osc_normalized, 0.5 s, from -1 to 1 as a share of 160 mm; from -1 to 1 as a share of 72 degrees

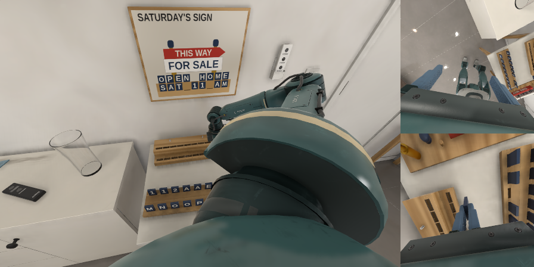R 265 -539 127, -8 -6 -99, -65 76 0, 7. L 383 164 541, 0 0 -100, 0 -100 0, 110. Base. Head -58 40. Camera 74 -72 649, 41 -65 -64, -85 -53 0

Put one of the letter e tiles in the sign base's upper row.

[0.358, -0.508, 0.032, -0.026, 0.036, 0.017, 1.00, 0.000, 0.000, 0.000, 0.000, 0.000, 0.000, -1.00, 0.000, 0.000, 0.000, 0.000, 0.000]
